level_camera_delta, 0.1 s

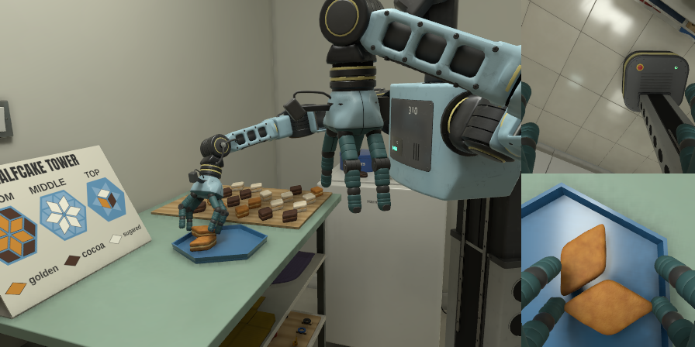R -173 365 1062, -19 87 -45, -92 1 40, 70, tips 19 -43 131, 19 43 131, -19 43 131, -19 -44 131. L 120 148 565, 0 100 0, -12 0 99, 112, tips 19 66 131, 19 -66 131, -19 -66 131, -19 66 131. Base. Camera 419, -1 21 98, 100 4 0

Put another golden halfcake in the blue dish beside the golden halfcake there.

R500514501500500500503t500497500i500503500m500495500r500506500 L500500500 B500500500
